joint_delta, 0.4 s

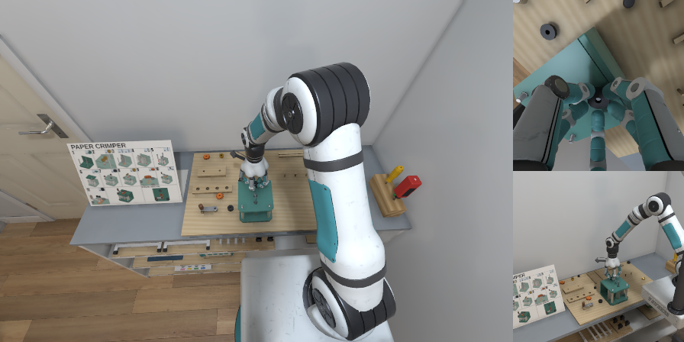R joints -20 33 112 2 39 106, 506 168 154, -7 0 -100, 4 -100 0, 25, tips 0 -21 146, 20 -6 145, 11 17 146, -13 16 146, -20 -7 146. Torso joints 768. Base. Camera 16 185 905, 59 -3 -81, -5 -100 0

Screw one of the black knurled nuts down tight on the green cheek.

R500491501500509033511t500496500i504498500m503504501r497505500l495498500 B500500500
